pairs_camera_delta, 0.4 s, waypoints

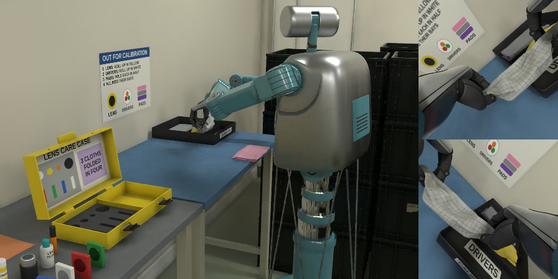R 15 -109 2426, -7 98 21, -97 -11 20, 0, tips 17 41 123, 22 57 125, 5 56 124. L -44 -64 2259, -2 94 33, 92 15 -36, 1, tips 17 -41 123, 21 -58 125, 4 -56 124. Base. Camera 1462, 1 -97 -26

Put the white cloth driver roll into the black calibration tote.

R: position x=+0 y=-1 z=+0 grip=-1 thumb thumb_x=+1 thumb_y=+22 thumb_z=-10 index index_x=-2 index_y=-18 index_z=-8 middle middle_x=+0 middle_y=-7 middle_z=-4 | L: position x=+0 y=-1 z=+0 grip=-1 thumb thumb_x=+2 thumb_y=-22 thumb_z=-10 index index_x=-1 index_y=+18 index_z=-8 middle middle_x=+0 middle_y=+7 middle_z=-3 | base forward=+5 left=-7 turn_left=-0.6
